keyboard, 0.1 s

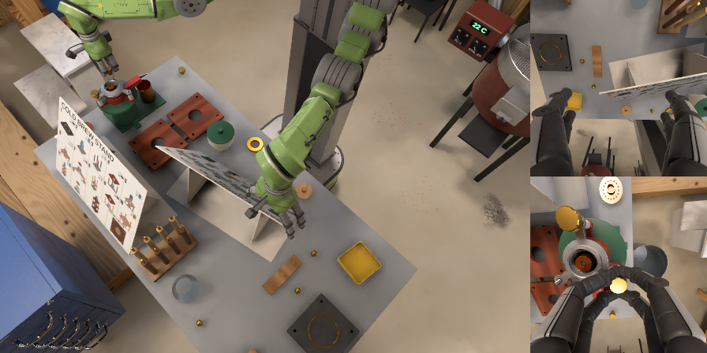R -499 1008 866, 0 100 0, -67 0 75, 0, tips 19 -4 145, 18 5 146, -18 4 146, -18 -5 145. L 46 874 326, 0 100 0, -70 0 72, 126, tips 18 74 147, 18 -74 147, -18 -74 147, -18 74 147. Base. Camera 1188, 2 90 43, 100 -3 0

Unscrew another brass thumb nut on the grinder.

R> f1 s1 e3 thumb 0 -20 13 index 0 25 22 middle 0 25 22 ring 0 -25 21
